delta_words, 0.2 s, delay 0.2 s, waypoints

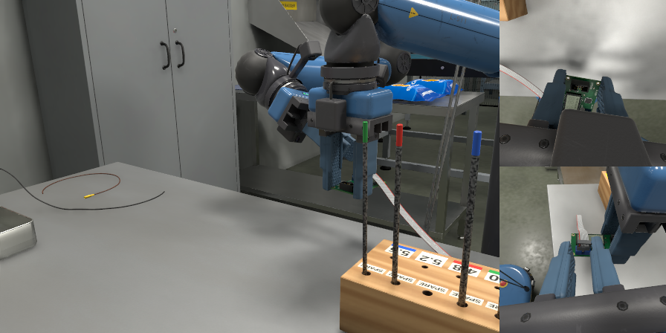R 129 164 617, 53 44 -72, -69 -26 -67, 22. L 119 194 553, 0 100 0, -66 0 75, 39. Camera 287, -1 29 96, 100 4 0

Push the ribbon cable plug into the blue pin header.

R left 6 down 9 away 7 tipnear 20 ccw 7 tipleft 13 open 16 L right 0 close 39
